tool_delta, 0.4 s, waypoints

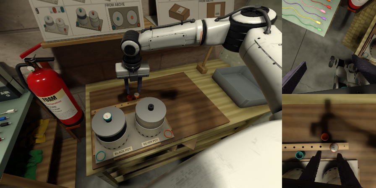R -38 419 417, -3 99 17, 99 0 15, 43. L -446 170 13, 0 100 0, 63 0 78, 128. Base. Head -26 47. Camera 1328, 0 73 68, 100 0 0

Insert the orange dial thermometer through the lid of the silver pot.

R518517528501501494500 L500500500 B500500500
